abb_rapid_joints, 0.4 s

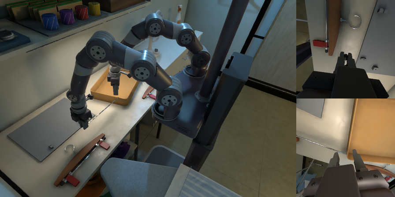R joints -35 43 20 78 0 38 1, 443 87 959, 0 0 -100, 57 -82 0, 44. L joints 26 46 10 101 -2 23 65, 425 378 924, -1 1 -100, 100 -1 -1, 12. Torso joints 793. Base. Camera -114 742 1678, 33 -66 -67, -86 -51 8
T_ROB_R: MoveAbsJ [-35.4,42.9,20.0,78.1,-0.1,38.4,1.0], vmax, fine, tool0;
T_ROB_R: g_MoveTo 44.1;
T_ROB_L: MoveAbsJ [26.4,45.7,10.3,100.9,-2.3,22.8,65.3], vmax, fine, tool0;
T_ROB_L: g_MoveTo 11.7;
Set_torso [792.9];
Set_base [0.0,0.0,0.0];

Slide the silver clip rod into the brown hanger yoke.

T_ROB_R: MoveAbsJ [-35.5,43.4,19.8,77.5,-0.2,38.7,1.1], vmax, fine, tool0;
T_ROB_L: MoveAbsJ [26.6,46.2,10.1,100.3,-2.1,23.1,64.8], vmax, fine, tool0;
T_ROB_L: g_MoveTo 0.2;
Set_base [-54.9,-88.1,0.3];
